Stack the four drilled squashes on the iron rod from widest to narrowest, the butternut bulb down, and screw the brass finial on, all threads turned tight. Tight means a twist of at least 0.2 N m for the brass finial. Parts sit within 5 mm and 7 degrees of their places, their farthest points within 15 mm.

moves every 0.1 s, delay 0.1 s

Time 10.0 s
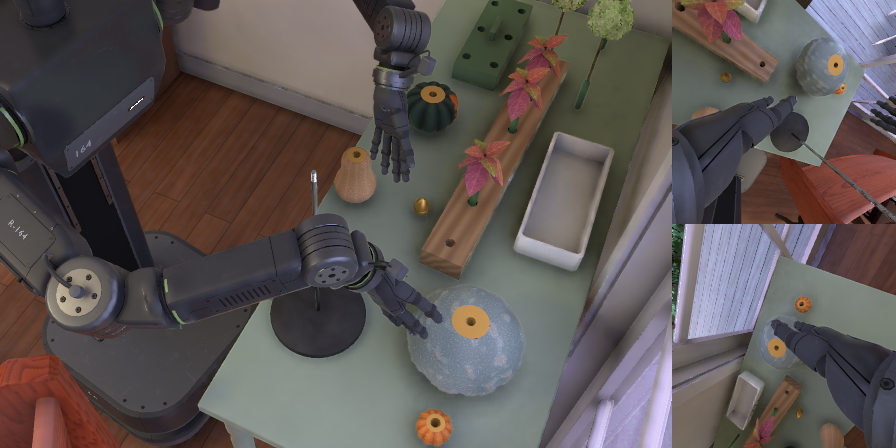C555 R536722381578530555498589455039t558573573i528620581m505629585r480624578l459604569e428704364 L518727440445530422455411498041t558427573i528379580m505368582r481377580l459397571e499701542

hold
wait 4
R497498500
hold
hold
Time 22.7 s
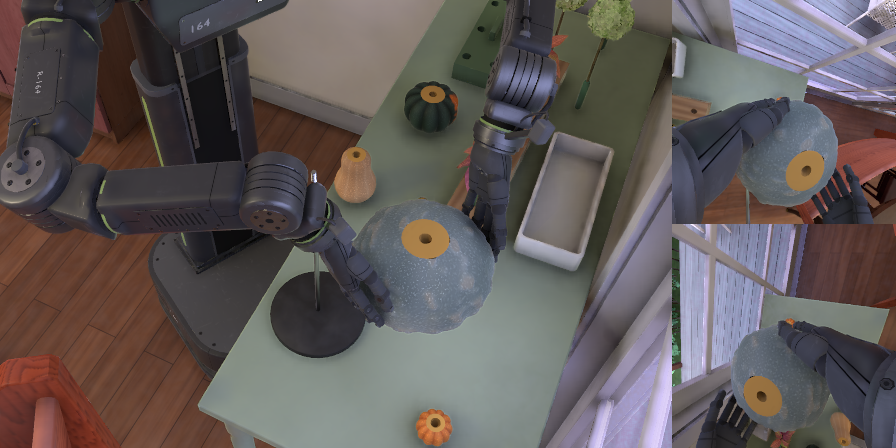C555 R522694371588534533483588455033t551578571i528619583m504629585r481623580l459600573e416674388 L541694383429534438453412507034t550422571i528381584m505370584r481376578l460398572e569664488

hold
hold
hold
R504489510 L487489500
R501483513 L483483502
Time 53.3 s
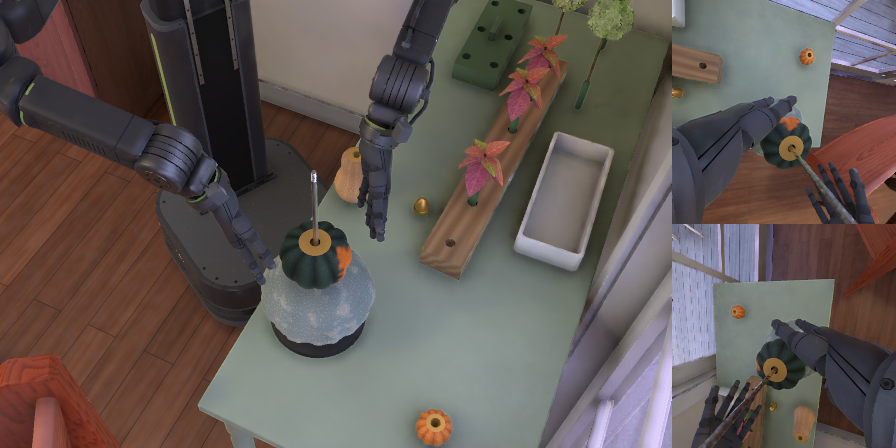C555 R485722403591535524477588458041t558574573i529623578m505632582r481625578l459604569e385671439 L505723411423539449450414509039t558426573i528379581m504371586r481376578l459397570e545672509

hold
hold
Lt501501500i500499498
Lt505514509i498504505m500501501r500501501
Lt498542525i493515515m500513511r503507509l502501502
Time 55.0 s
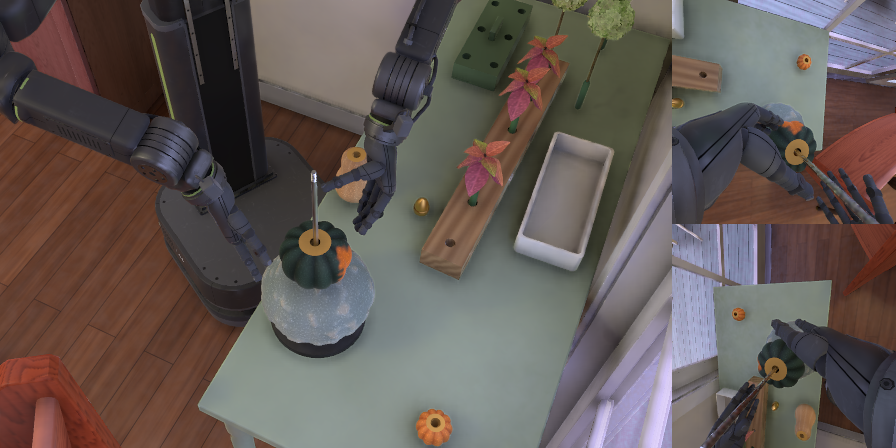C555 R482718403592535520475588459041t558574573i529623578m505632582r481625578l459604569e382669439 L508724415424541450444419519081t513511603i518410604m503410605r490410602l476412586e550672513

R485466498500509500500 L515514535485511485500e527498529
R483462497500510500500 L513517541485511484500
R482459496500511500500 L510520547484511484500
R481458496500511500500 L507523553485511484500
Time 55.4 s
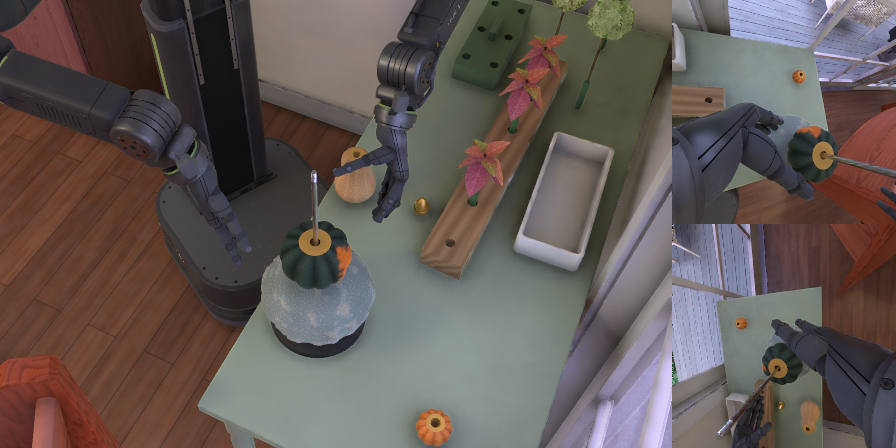C555 R477706401593535510471588462041t558574573i529623578m505632582r481625578l459604569e377665442 L513730426426546451435435539081t513511603i518410604m503410605r490410602l476412586e559672523

R481458496500511500500 L504525558484511484500
R481457497500511500500 L502527562484510484500
R482457497500511500500 L502527564484510483500
R482458496499511500500 L502527565484510483500
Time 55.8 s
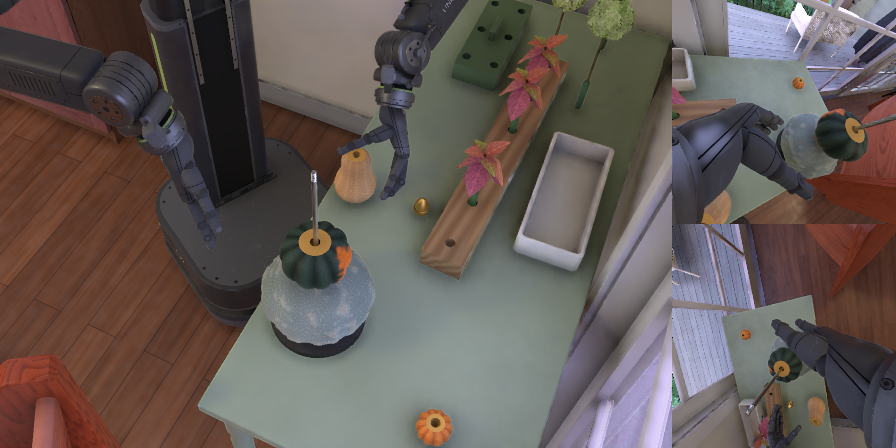C555 R470691399594535496466588467041t558574573i529623578m505632582r481625578l459604569e372661444 L515740448429551451430459558081t513511603i518410604m503410605r489410602l476412586e566683541

R482458496499511500500 L503527565484510483500e504532566
R483461496500510500500e492488505 L504528564484511483500
R485465497500509500500e494487504 L505527562485511483500
R487471498500508500500e495490503 L505525558486510484500
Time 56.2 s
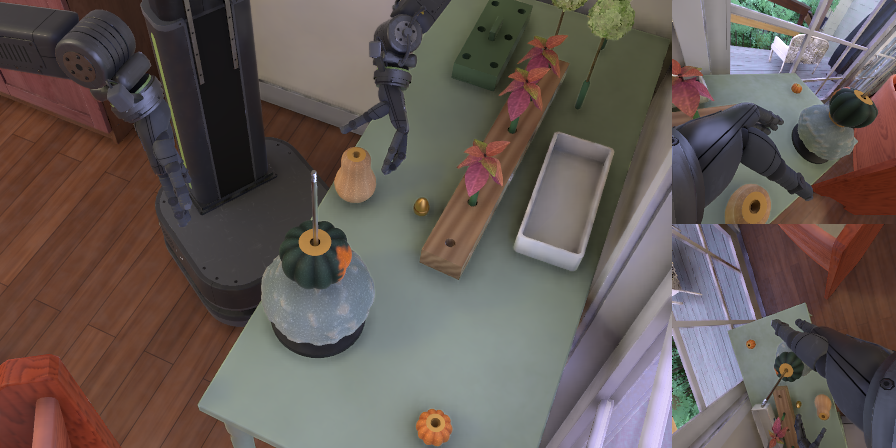C555 R465679397593535486462588471041t558574573i529623578m505632582r481625578l459604569e369657446 L518749468433555449432484572081t513511603i518410604m503410605r489410602l476412586e568693563

R490477498500506500500 L505522550488508486500e486521559
R493483499500504500500 L504517538491506489500e485517547
R495489499500503500500 L503512526495504492500e487513533
R497493500 L502507514497503496500e492507518
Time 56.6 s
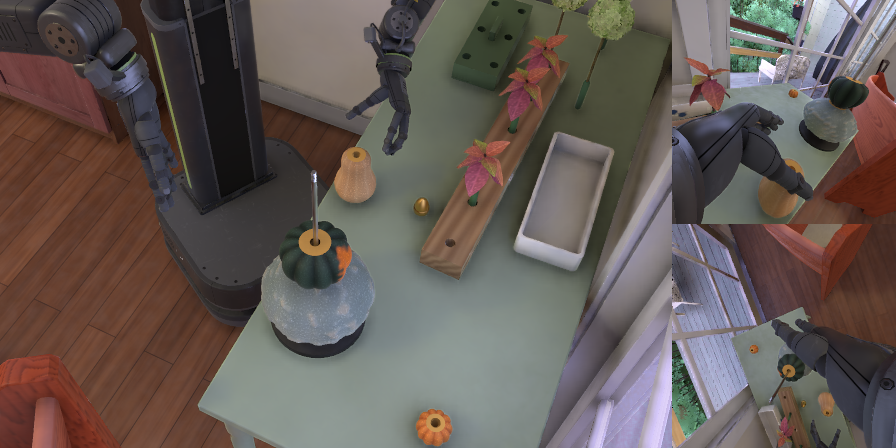C555 R462674396592535481461588473041t558574573i529623578m505632582r481625578l459604569e368655447 L519754480436557448436499577081t513511603i518410604m503410605r489410602l476412586e564698580

hold
hold
L500500502500500500500
hold
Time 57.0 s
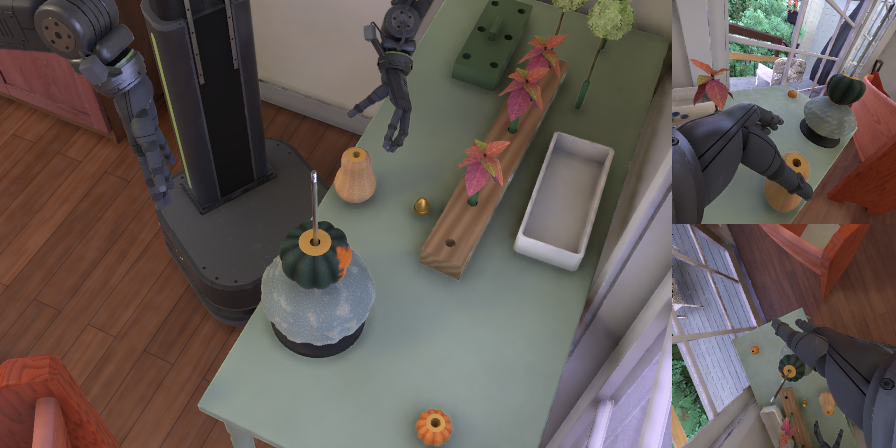C555 R462673396592535481461588473041t558574573i529623578m505632582r481625578l459604569e368655447 L519755481436557449437500578081t513511603i518410604m503410605r489410602l476412586e563699582

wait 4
L500499500
L500500499
R499499501
L499500500
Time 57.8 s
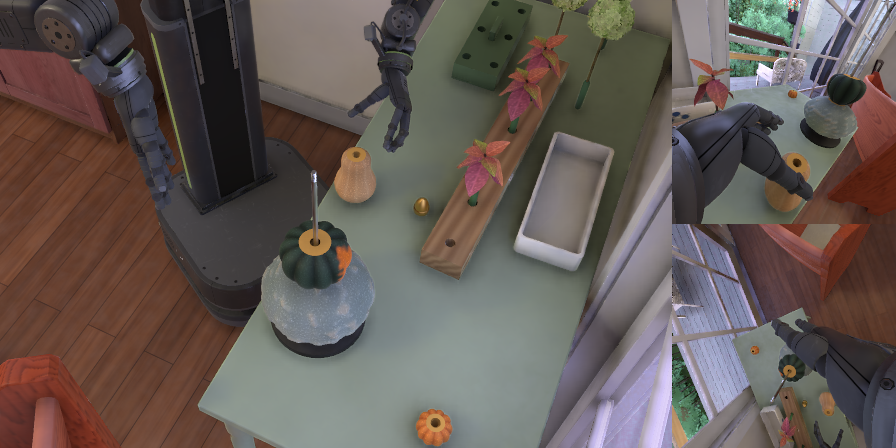C555 R462673396592535481461588473041t558574573i529623578m505632582r481625578l459604569e368655447 L519755481436557449437500578081t513511603i518410604m503410605r489410602l476412586e563699582

hold
hold
R500500501 L497507499t500496501i500504501m500505500r500505500l500503502
L494515496t500495501i500505501
L491524493i500505501m500505500r500505500e484524494
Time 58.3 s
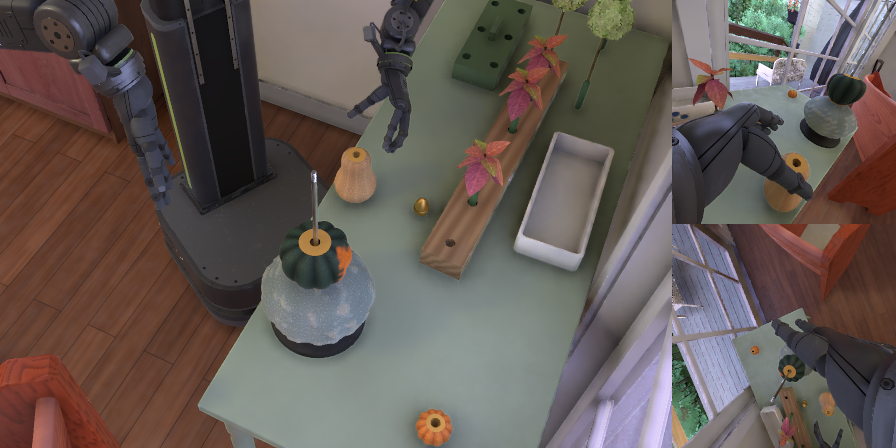C555 R462673396592535481461588473041t558574573i529623578m505632582r481625578l459604569e368655447 L519757480436557449437500578081t513507604i518414605m503414605r490414602l476414587e562701581

L489529491t500493500i500506500m500505500r500505500l500503502
L488533491t500494500i500505500m500505500r500505500l500504502
L488534491t500494500i500505500m500505500r500505500
L489530492t500494500i500505500m500505500r500505500l501503501
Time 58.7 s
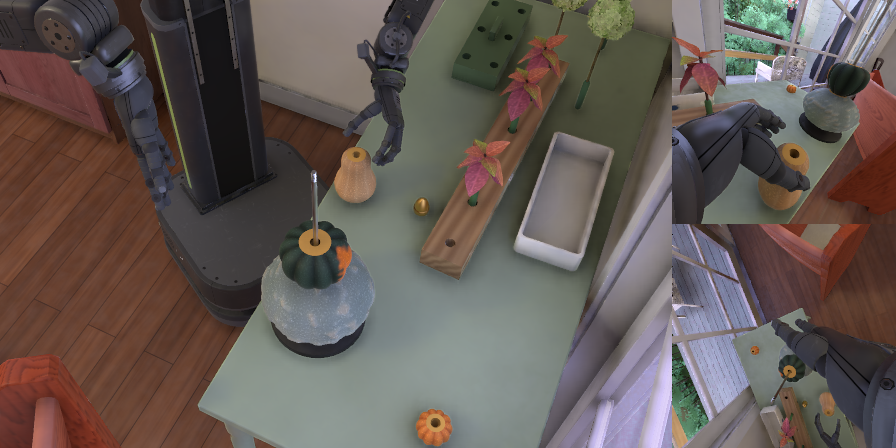C555 R462673396592535481461588473041t558574573i529623578m505632582r481625578l459604569e368655447 L515767477436557449437500578068t513500604i518421605m503420605r490420602l476418589e555710579

L491523494t500494500i500505500m500505500r500505500l501503501e478523496
L494514497t500494500i500505500m500505500r500505500e485515498
L497507499t500494500i500505500m500505500r500505500l500505502
Lt500495500i500505500m500505500r500505500l500510502
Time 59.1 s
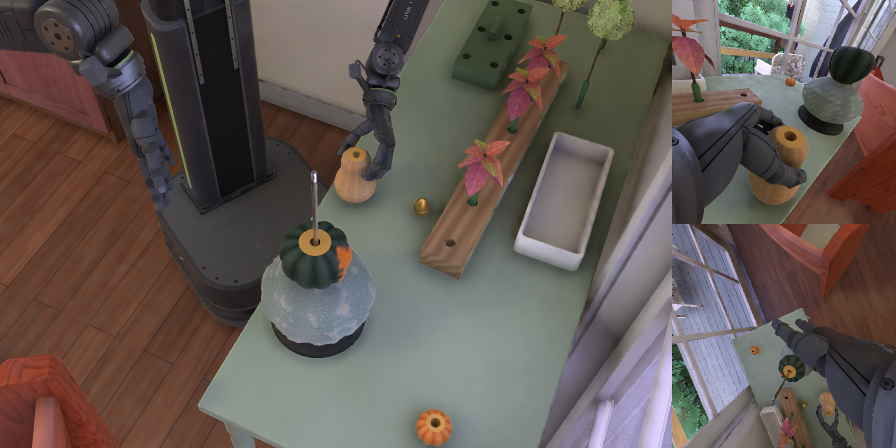C555 R462673396592535481461588473041t558574573i529623578m505632582r481625578l459604569e368655447 L513773475436557449437500578056t513494604i518426605m503425605r490425602l477421590e550716578

Lt500499500i500505500m500501500r500501500
Li500505500m500499500r500499500
R500499501 Lt500489500m500502500r500501500l500502500
Lt501478497i500508499m500506499r500503500
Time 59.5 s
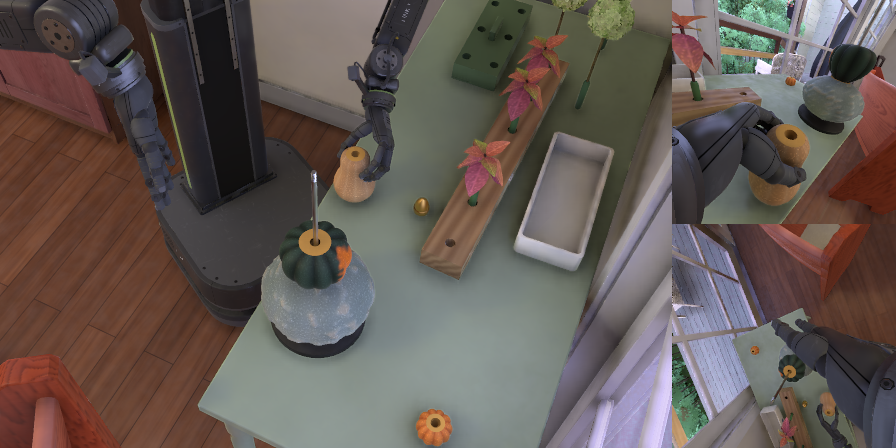C555 R462673396592535481461588473041t558574573i529623578m505632582r481625578l459604569e368655447 L512773475436557449437500578053t513494604i518430605m503426605r490427602l477431592e549716578

Lt501470494i500513498m500508499r500504500
L500500501t501472495
Lt500472494i499516498m500510499r500505500l500502500
hold
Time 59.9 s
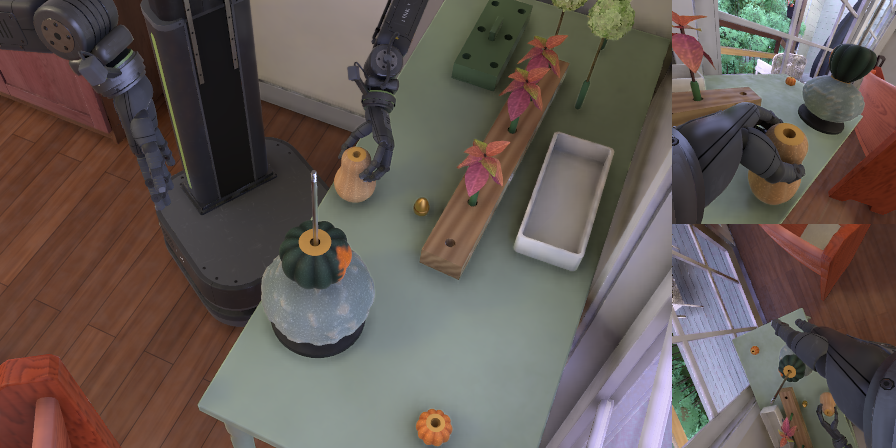C555 R462673396592535481461588473041t558574573i529623578m505632582r481625578l459604569e368655447 L512773475436557448437500578049t514490604i518430605m503427605r489427602l477432592e549716578

hold
L500493501
L500484500
L500470497
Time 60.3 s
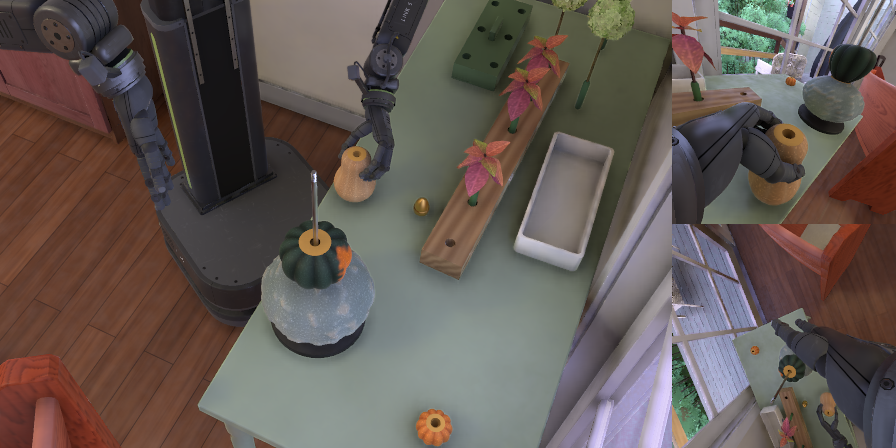C555 R462673396592535481461588473041t558574573i529623578m505632582r481625578l459604569e368655447 L512771475436557448437500578049t513490604i517430605m503427605r489427602l477433592e551715578

L499458494
L498448489
L496442484e527470479
L494439478e525470472
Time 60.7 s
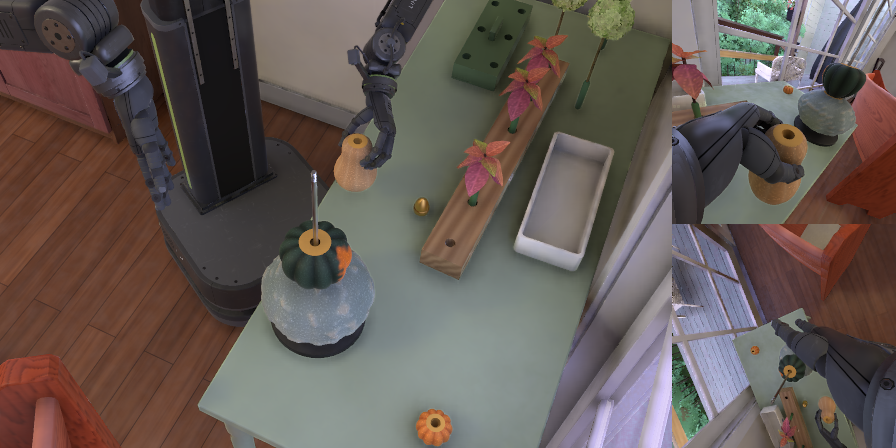C555 R462673396592535481461588473041t558574573i529623578m505632582r481625578l459604569e368655447 L512757471437557448437500577049t513490604i517430605m503427605r489427602l477433592e558707574

L494438474e522471468
L493437472e519472465
L492436471e516472464
L492436471e513471463
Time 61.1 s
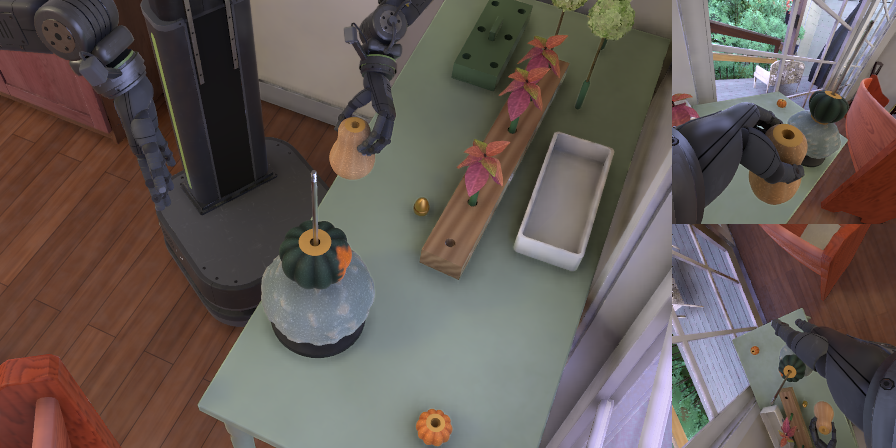C555 R462673396592535481461588473041t558574573i529623578m505632582r481625578l459604569e368655447 L509734461437558448437500577049t513490604i517430605m503427605r489427602l477433592e565698563

L491437470e510471461
L491437470e508470461
L491437469e505469459
L490437468499500500500e502468459
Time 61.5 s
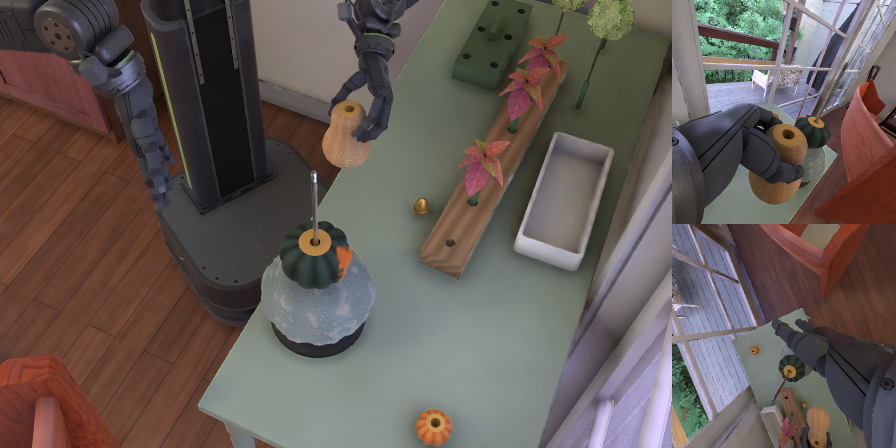C555 R462673396592535481461588473041t558574573i529623578m505632582r481625578l459604569e368655447 L507717452437558449437500578049t513490604i517430605m503427605r489427602l477433592e568688551

L489437468e499466458
L489438468e496466459
L488439468e494464460
L488438468e491463461
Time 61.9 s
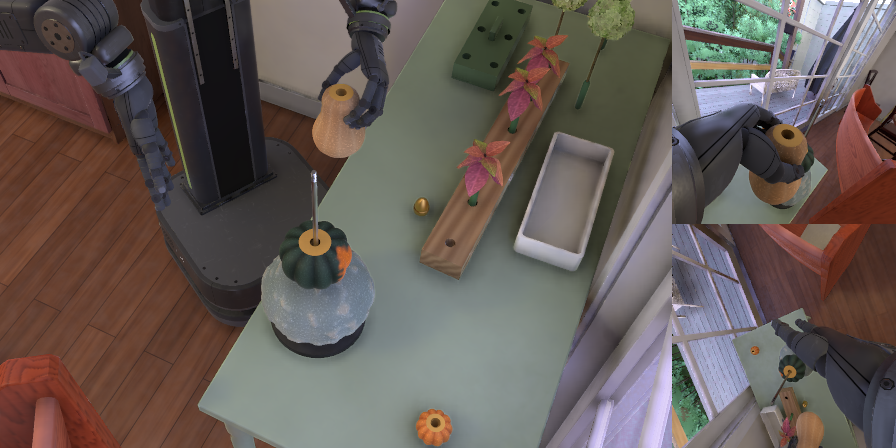C555 R462673396592535481461588473041t558574573i529623578m505632582r481625578l459604569e368655447 L502694439436557448437500578049t513490604i517430605m503427605r489427602l477433592e567677538

L488439467e488463462
L488439467e486462464
L489441465e482464464
L490448459e477466462
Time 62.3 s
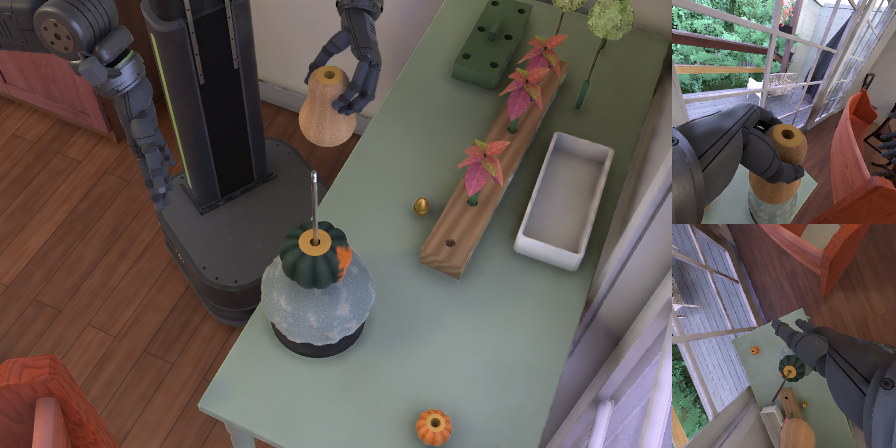C555 R462673396592535481461588473041t558574573i529623578m505632582r481625578l459604569e368655447 L499678429436558449437500578049t513490604i517430605m503427605r489427602l477433592e562665525

L491459453e473474462
L494477451e472484464
L497493455e472495468
L499504465e478501477
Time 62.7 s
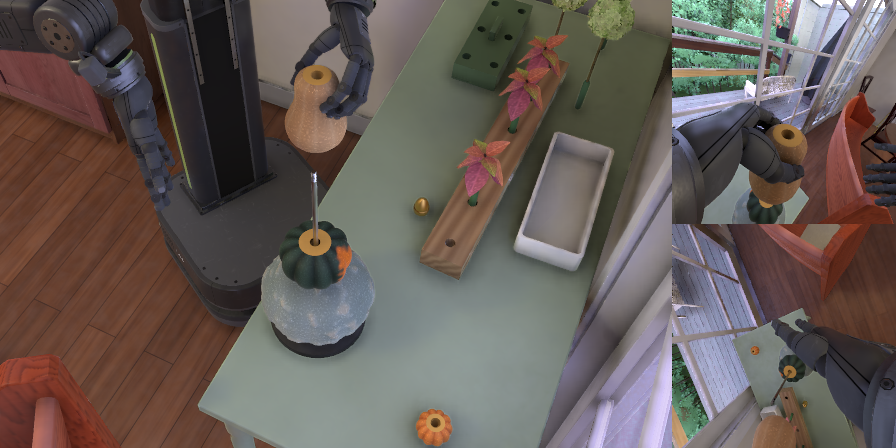C555 R462673396592535481461588473041t558574573i529623578m505632582r481625578l459604569e368655447 L495668412436558449437500578049t513490604i517430605m503427605r489427602l477433592e553658514

L501507476e484503484
L501505488
L502503496
hold
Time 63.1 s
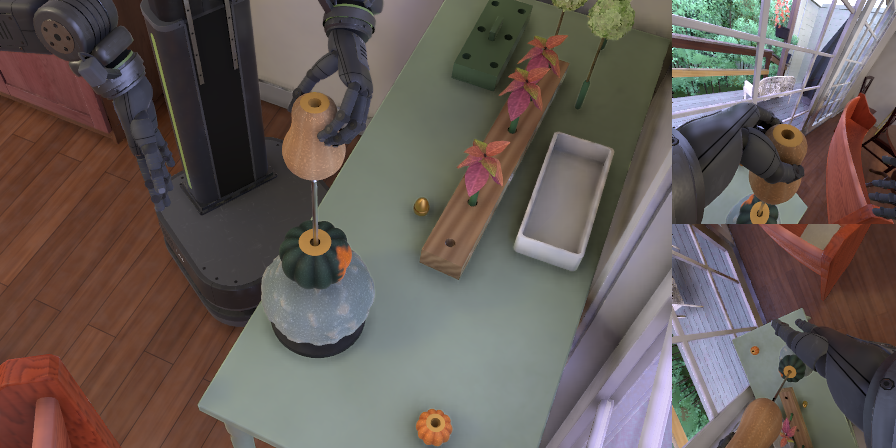C555 R462673396592535481461588473041t558574573i529623578m505632582r481625578l459604569e368655447 L495670407436557449437500578049t513490604i517430605m503427605r489427602l477433592e549659511

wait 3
L500499502
hold
L500498503
hold
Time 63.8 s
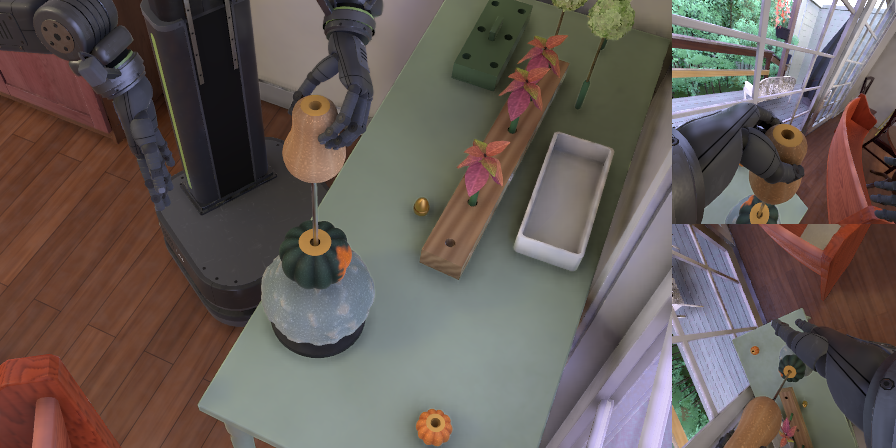C555 R462673396592535481461588473041t558574573i529623578m505632582r481625578l459604569e368655447 L495670407436557448437500578049t513490604i517430605m503427605r489427602l477433592e549659511

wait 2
L500502502502500500500
L499505502503500499500
L499509502
L499511503
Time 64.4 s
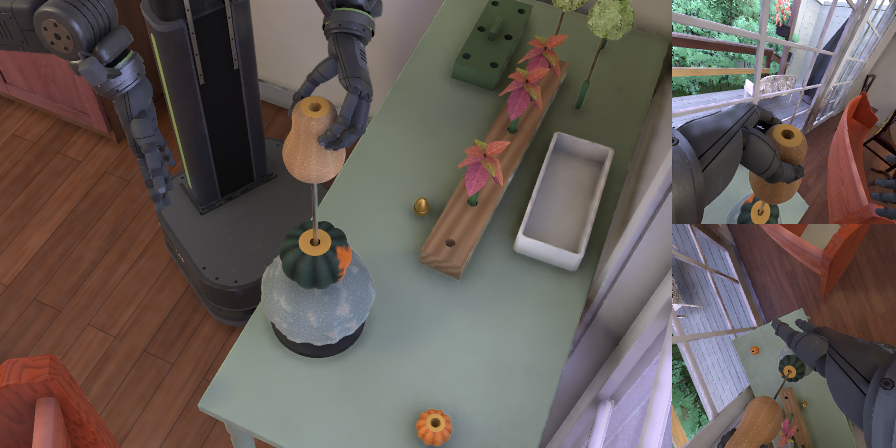C555 R462673396592535481461588473041t558574573i529623578m505632582r481625578l459604569e368655447 L495672407437559450437499578049t513490604i517430605m503427605r489427602l477433592e549659510

L499514503
L500517503
L500525502
L501534502e500519502
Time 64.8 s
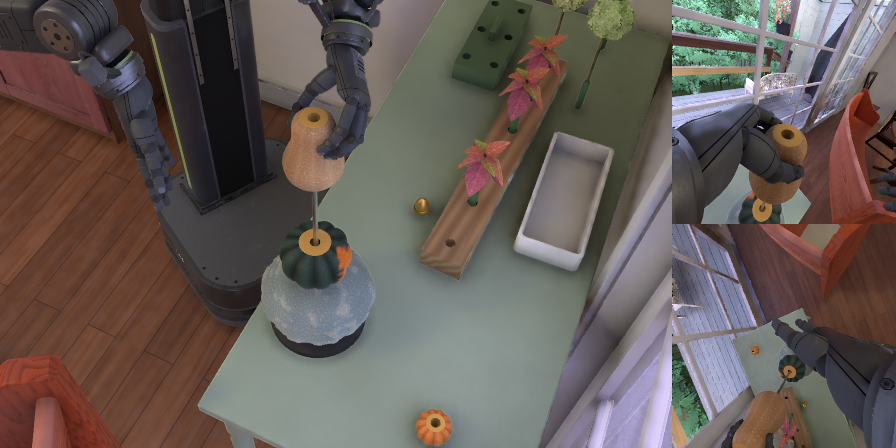C555 R462673396592535481461588473041t558574573i529623578m505632582r481625578l459604569e368655447 L495678407437559450437499578049t513490604i517430605m503427605r489427602l477433592e549663510

L500545502e498525501
L501552502e497530502
L500557502e495534503
L500558503e493534502
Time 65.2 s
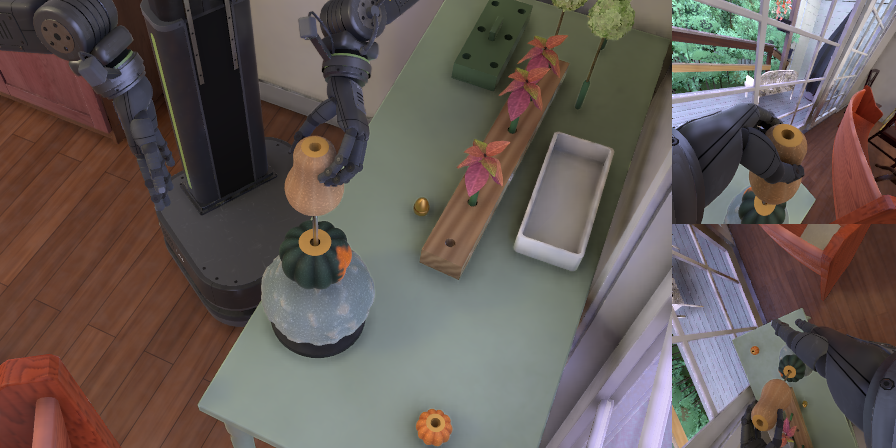C555 R462673396592535481461588473041t558574573i529623578m505632582r481625578l459604569e368655447 L495696406437559450437499578049t513490604i517430605m503427605r489427602l477433592e548672511

L500553503
L500546503
L500535503
L501525503
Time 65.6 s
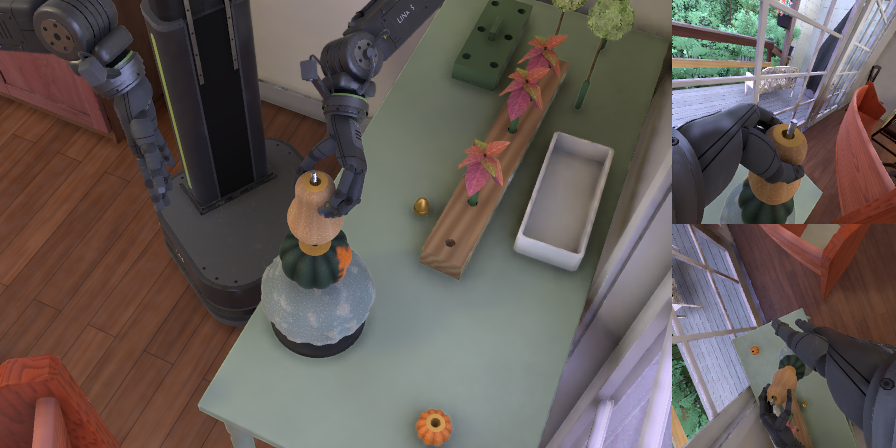C555 R462673396592535481461588473041t558574573i529623578m505632582r481625578l459604569e368655447 L495710407437559450437499578049t513490604i517430605m503427605r489427602l477433592e546682513

L500516502
L501510502
L501506502
hold
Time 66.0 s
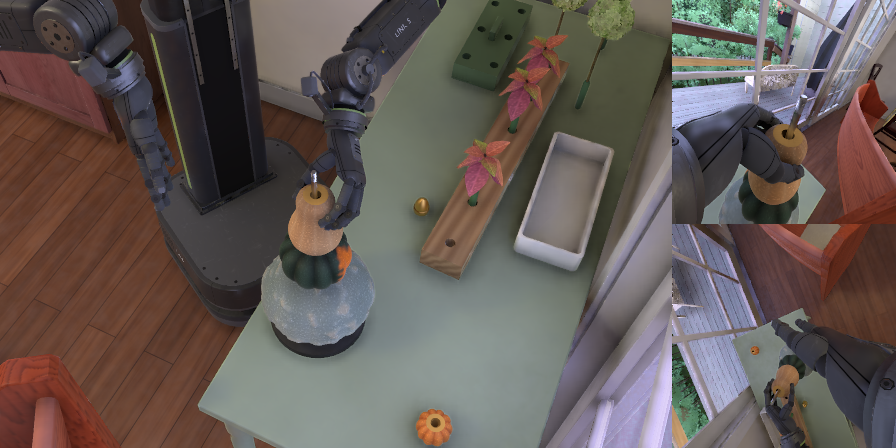C555 R462673396592535481461588473041t558574573i529623578m505632582r481625578l459604569e368655447 L495715407437559450437499578049t513490604i517430605m503427605r489427602l477433592e545685513

hold
hold
hold
R500503501499499501500 L501501502t500486498i500508499m500505499r501502500
R498507501499498503500 Lt499500500i499500500m500501500r499500500
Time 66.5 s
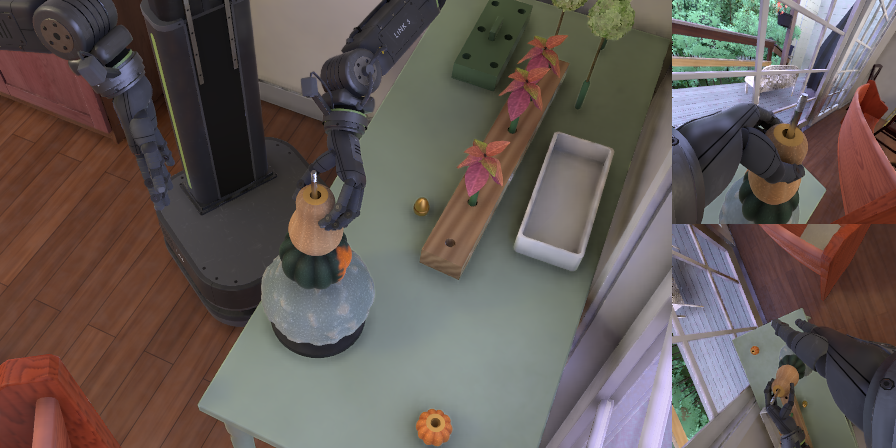C555 R462673396592535481461588473041t558574573i529623578m505632582r481625578l459604569e368655447 L495715407437559450437499578050t514491604i518430605m503427605r489427602l477433592e545685513

R496514500498496505500 L502501503t500501500i500499500m500499500r500499500l500499500
R494520499498495507500 L502500503t500501500i500498500m500498500r500498500l500498500
R492527498497493510500 L504499505t499501500i500498500m500497500r500497500l500497500
R490532498496492512500 L507496508t499501500i500497500m500497500r500497500l500497500
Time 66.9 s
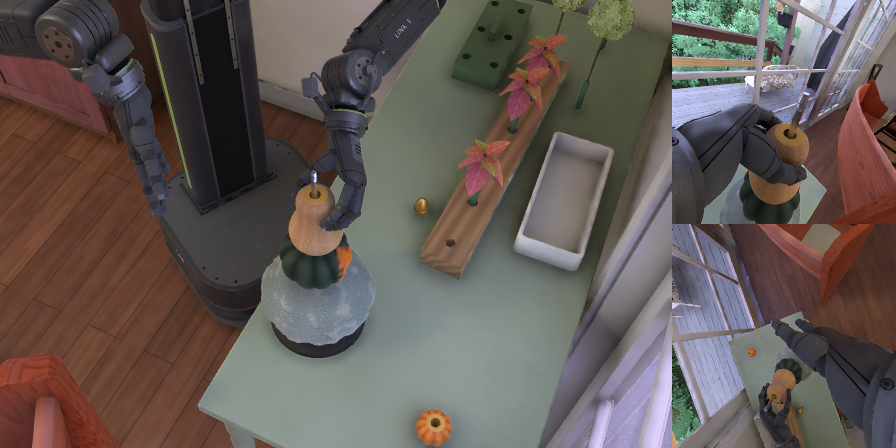C555 R460680395590541485456584469041t558574573i529623578m505632582r481625578l459604569e367656447 L495716407437559450437499578055t514494604i518428605m504425605r489425602l477431592e545685513

R489536497496491513500 L513493513t498509500i500492500m500492500r500492500l500489498e513493509
R488538497496491513500 L520489519t498515499i500488500m500488500r500489500l499486496e520489515
R488540497495491514500 L529485524501503500500t499518498i500488500m500488500r500488500l499485494
R488540497495491514500 L535483526503507499500t500510499
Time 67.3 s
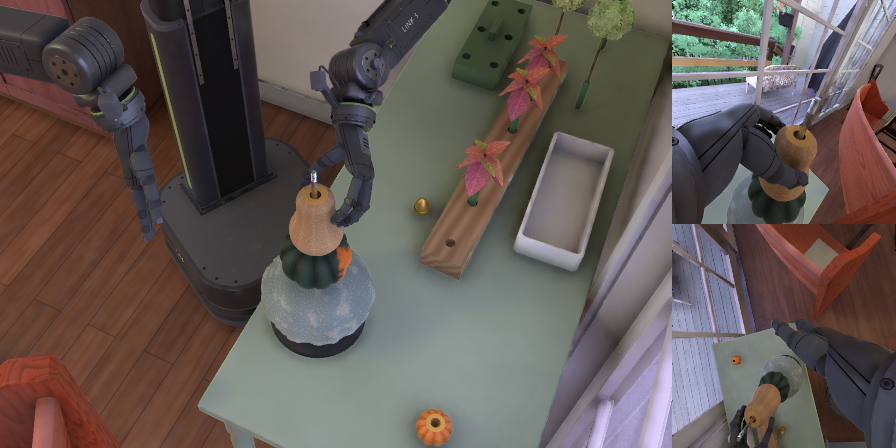C555 R456691394585552491449577462041t558574573i529623578m505632582r481625578l459604569e367658447 L500713411437559450437499577077t512505604i518418605m503415606r489415602l477419589e551682518

R488540498495490515500 L531486520505514499500i500496499
R488540497496490514500 L523490512505520498500t500499500i500498499
R489539497496491514500 L520496509503522499500
R489538497496491513500 L521499511500522500500e507483504
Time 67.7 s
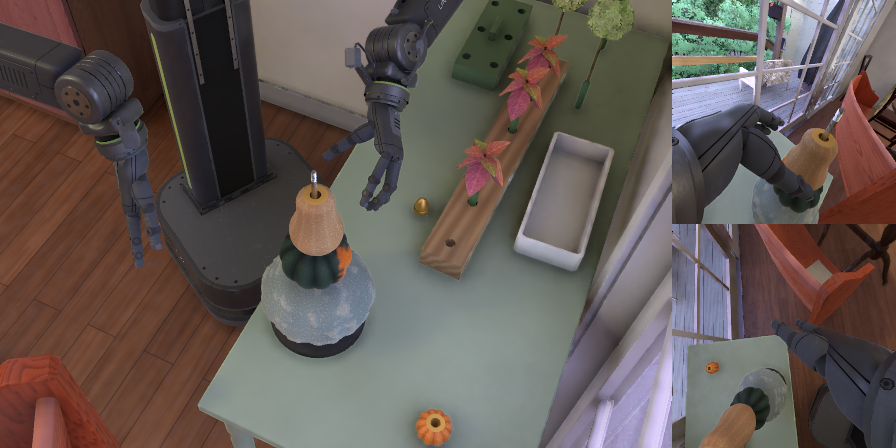C555 R452705393576565498442566452041t558574573i529623578m505632582r481625578l459604569e368660446 L509710417431563464450495587081t513511603i518414605m503410605r489410602l476412586e558669521

R490536498496491513500 L523503515498521501500
R490535499496491513500 L523506520497523502500
R491531499496492512500 L521507523497524503500
R492528499496494510500 L519507522496523503500
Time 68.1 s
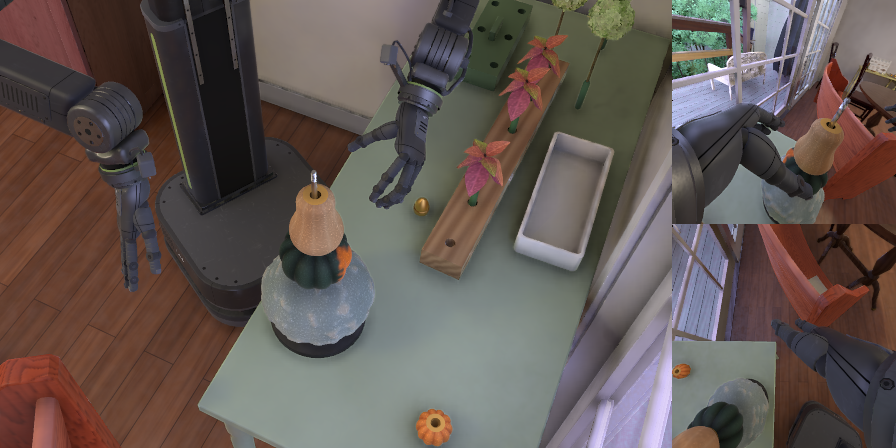C555 R448717392566575502439555443041t558574573i529623578m505632582r481625578l459604569e370663445 L516712421424562481472495596081t513511603i518414605m503410605r489410602l476412586e560676526

R494521499497495507500 L514506518497518503500
R495515499498497505500 L509504514497513502500
R497508500499498503500 L505502509498508501500
hold
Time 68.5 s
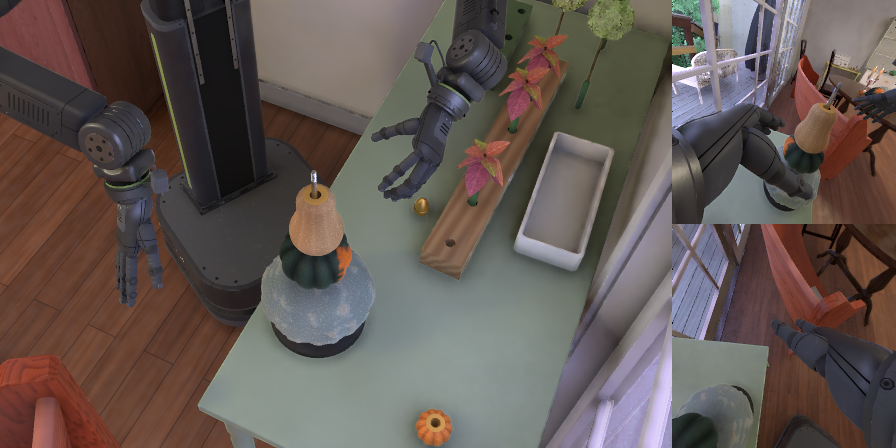C555 R446725391559580504438548438041t558574573i529623578m505632582r481625578l459604569e371664445 L521714427420559495492498600081t513511603i518414605m503410605r489410602l476412586e559683527

hold
hold
hold
hold
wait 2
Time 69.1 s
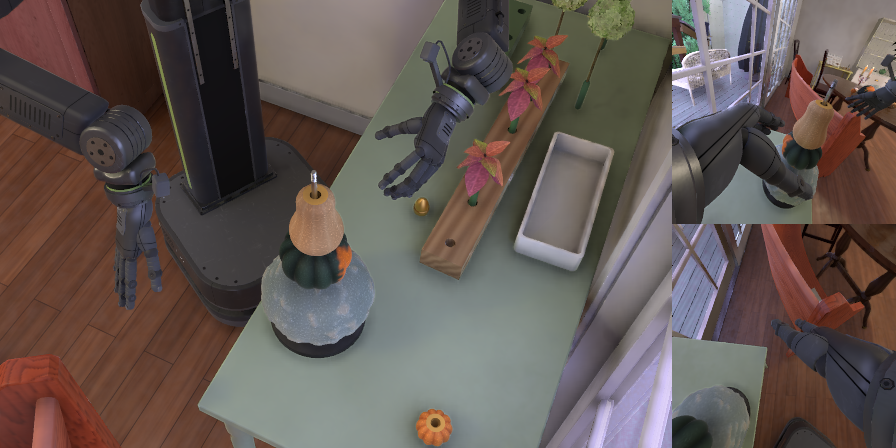C555 R446725391559581504438548438041t558574573i529623578m505632582r481625578l459604569e371664444 L521714428420559496494498600081t513511603i518414605m503410605r489410602l476412586e559683527

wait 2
B500499501
B502496507
B505490517
B509483529
B512477539
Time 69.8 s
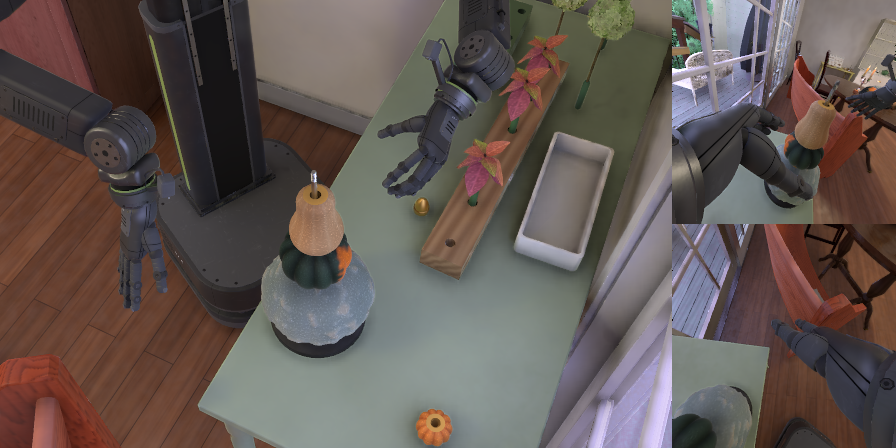C555 R450725389558581505440548436041t558574573i529623578m505632582r481625578l459604569e375664437 L524714428420559493491499600081t513511603i518414605m503410605r489410602l476412586e558683529

B515472549
B518467558
B520462566
B522459571
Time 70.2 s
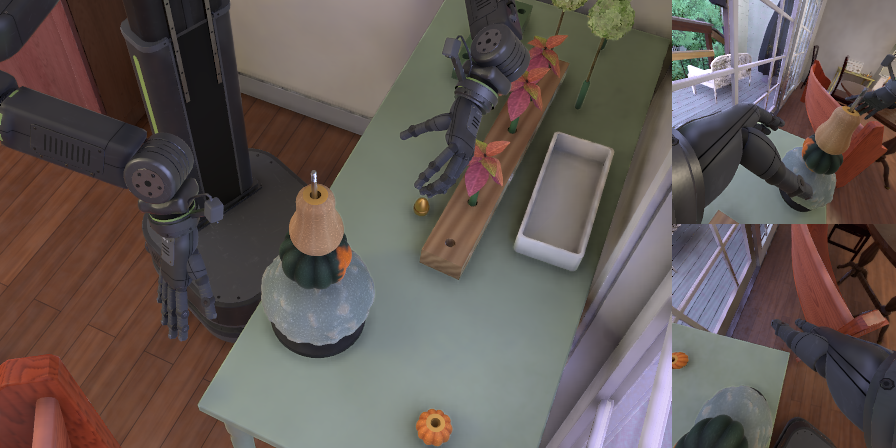C555 R473725377556581516453548426041t558574573i529623578m505632582r481625578l459604569e389664412 L538714429422559479473498596081t512511603i518414605m503410605r489410602l476412586e553683534

B524457575
R500499501 B525456577
B525456578
B525457578
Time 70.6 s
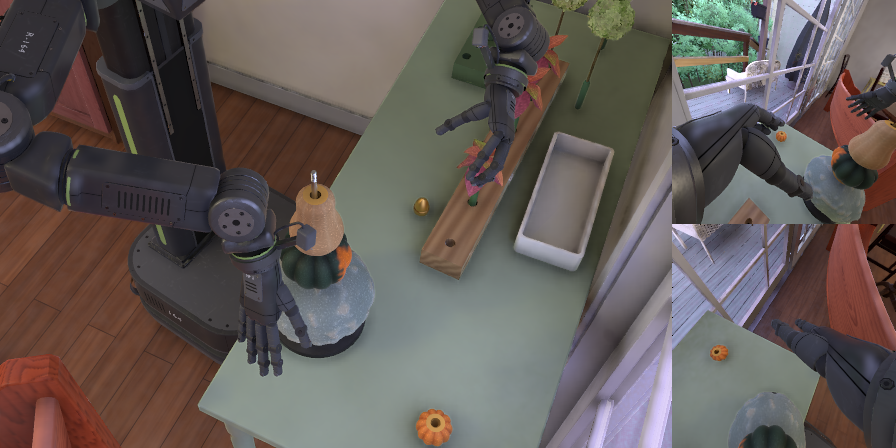C555 R504725368551581529471548417041t558574573i529623578m505632582r481625578l459604569e414664383 L556714433429559462451498587081t512511603i518413605m503410605r489410602l476412586e546683539

B524458575
B522460570
B520463564
B517468556
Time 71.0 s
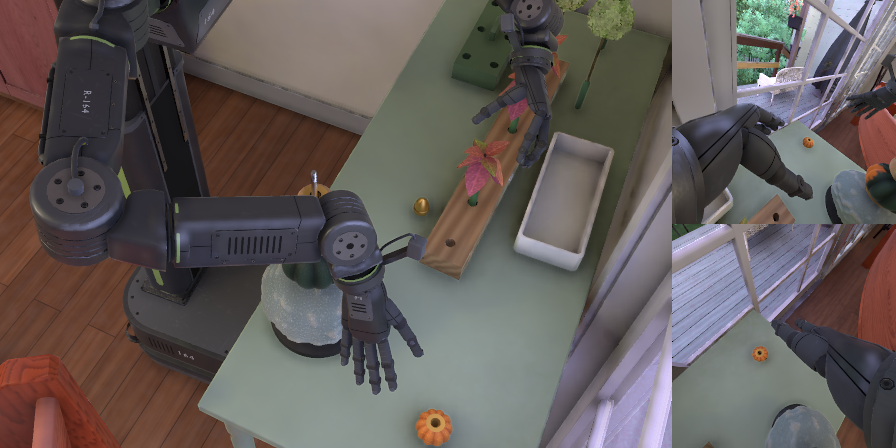C555 R531725366545581538487548413041t558574573i529623578m505632582r481625578l459604569e443664362 L569714440438559449435498576081t512511603i518413605m503410605r489410602l476412586e539683543

B514473547
B511478538
B508484527
B505491515
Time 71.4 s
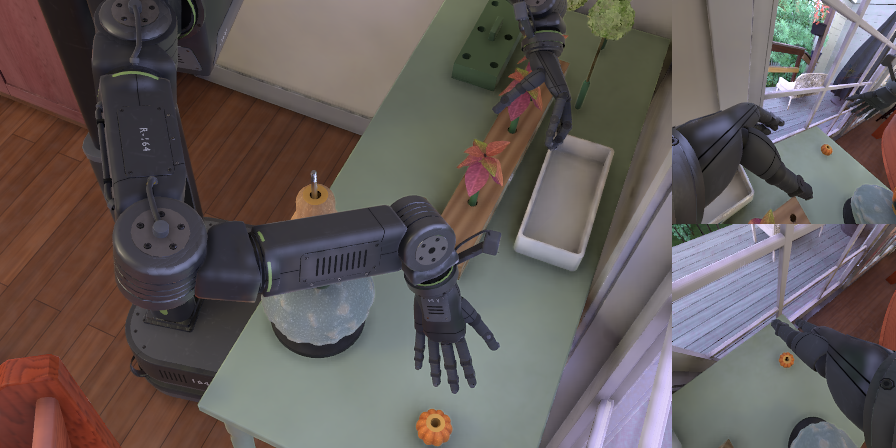C555 R551725369539581544500548412041t558574573i529623578m505632582r481625578l459604569e460664353 L578714447446559440425498566081t512511603i518413605m503410605r489410602l476412586e534683545

hold
hold
hold
hold
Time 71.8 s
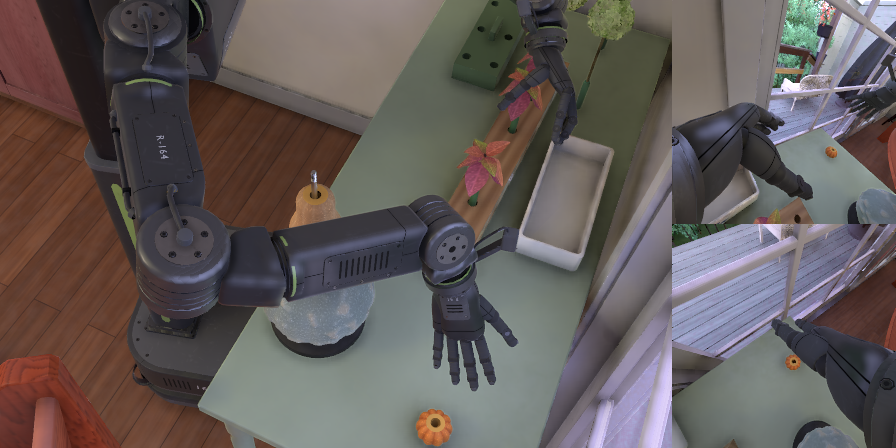C555 R552725369539581544501548412041t558574573i529623578m505632582r481625578l459604569e462664353 L579714448446559440425499566081t512511603i518413605m503410605r489410602l476412586e534683545

hold
hold
hold
hold
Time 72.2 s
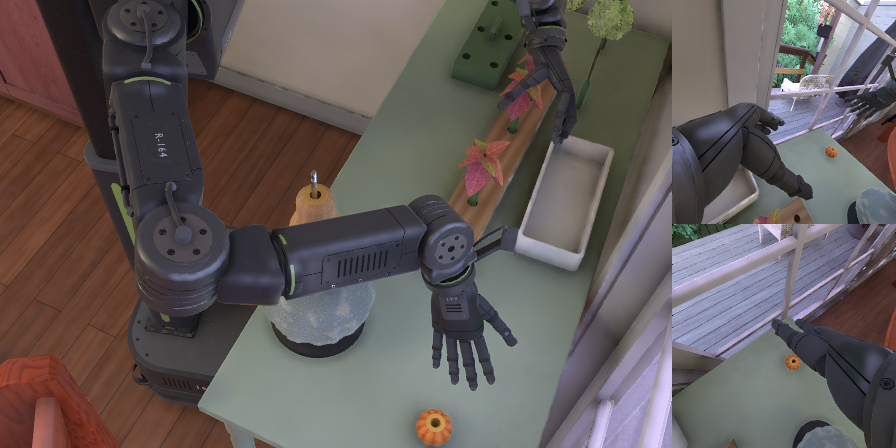C555 R552725369538581544501548412041t558574573i529623578m505632582r481625578l459604569e462664353 L579714448446559440425498566081t512511603i518412605m503410605r489410602l476412586e534683544

hold
hold
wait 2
Rt503495504i499497504m500499502
Rt504473517i495488513m500492508r501497504l501499501
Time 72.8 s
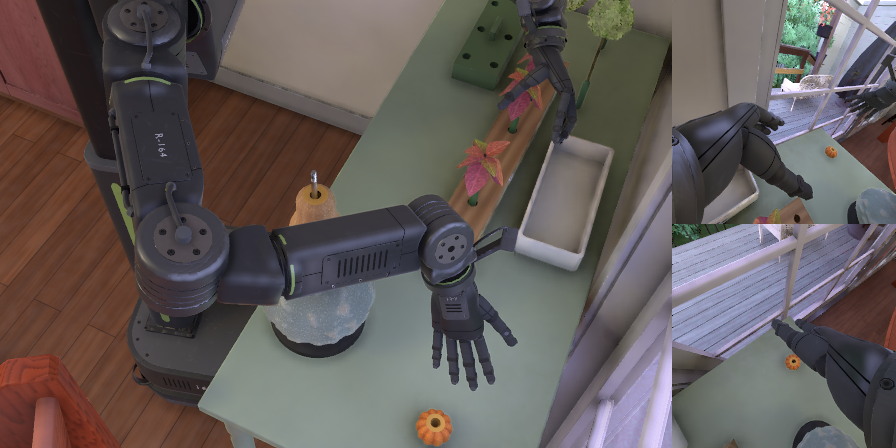C555 R552725369539581544501548412041t558574573i529623578m505632582r481625578l459604569e462664353 L579714448446559440425498566081t512511603i518412605m503410605r489410602l476412586e534683545

Rt489445530i492480519m499480517r504487514l504496506
Rt461432528i491473520m499470519r506479518l510492511
Rt456444516i494480513m499471514r507474517l514487514
Rt468464502i497485508m499480507r505482510l511491509
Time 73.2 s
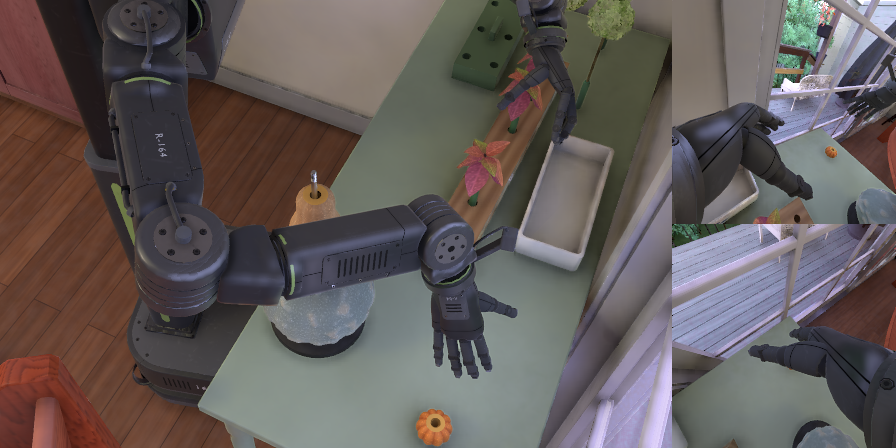C555 R552725369539581544501548412079t530507607i519596601m504602603r487604597l468596579e462664353 L579714448446559440425498566081t512511603i518412605m503410605r489410602l476412586e534683545

Rt487482497i499493503m500488502r503486506l507495504
Rt492492497l504496503
Rm500497500r500496501
R498502500499499500500
